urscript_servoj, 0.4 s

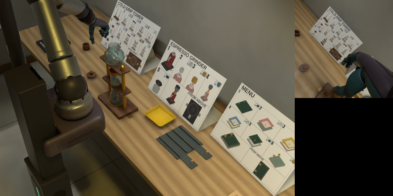R joints -82 41 -35 93 -4 24 47, 425 445 330, -2 -1 -100, 96 27 -2, 63, tips 15 8 124, 24 85 125, 6 86 126, -10 41 66, -21 39 59. Torso joints 824. Base. Camera -359 -1049 1377, 44 61 -65, 81 -59 0
servoj([-1.4225, 0.7197, -0.6126, 1.6232, -0.0686, 0.4183, 0.8149])
rq_move(87)
set_thumb([0.015, 0.008, 0.124])
set_index([0.024, 0.085, 0.125])
set_middle([0.006, 0.086, 0.126])
set_ring([-0.010, 0.041, 0.066])
set_little([-0.021, 0.039, 0.059])
set_torso([0.824])
set_base([0.000, 0.000, 0.0000])

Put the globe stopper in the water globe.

servoj([-1.4245, 1.0317, -0.5865, 1.3448, -0.0145, 0.4275, 0.9439])
rq_move(88)
set_index([0.024, 0.086, 0.125])
set_middle([0.006, 0.087, 0.126])
